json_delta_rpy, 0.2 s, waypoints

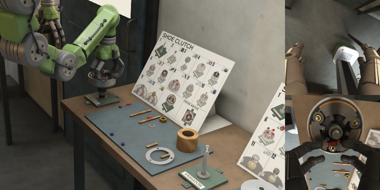R 497 2 115, 0 0 -100, 99 11 0, 37, tips 18 -26 131, 18 26 130, -18 26 130, -18 -25 130. L 442 438 168, 0 0 -100, 34 -94 0, 126, tips 18 74 147, 18 -74 147, -18 -74 147, -18 74 147. Base. Camera -272 -1279 762, 54 73 -43, 82 -57 5

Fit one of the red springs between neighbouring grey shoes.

{"right": {"position": {"x": 2.7, "y": -0.6, "z": -0.8}, "rotation": {"roll": 0.0, "pitch": 0.1, "yaw": 8.0}, "thumb": {"thumb_x": 0.0, "thumb_y": 0.2, "thumb_z": 0.0}, "index": {"index_x": 0.0, "index_y": 0.1, "index_z": -0.1}, "middle": {"middle_x": 0.0, "middle_y": -0.3, "middle_z": 0.0}, "ring": {"ring_x": 0.0, "ring_y": -0.3, "ring_z": 0.1}}, "left": {"position": {"x": -0.1, "y": 0.1, "z": 0.0}}}
